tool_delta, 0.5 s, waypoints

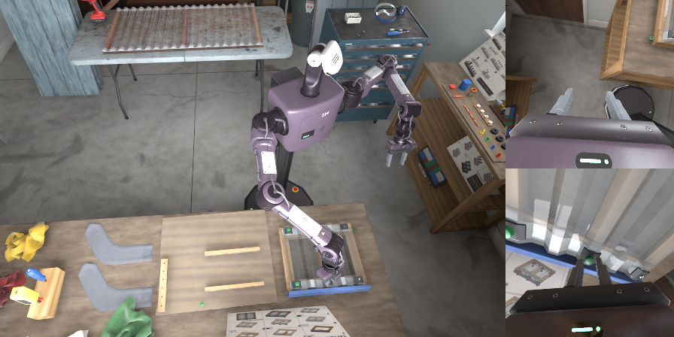R 350 1328 348, 15 97 -21, 82 0 57, 23. L 731 1200 886, 6 93 -37, -99 1 -14, 62. Base. Camera 1404, 1 82 58, 100 -2 0

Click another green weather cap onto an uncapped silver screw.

R514458475504498509507 L500500500 B500500500
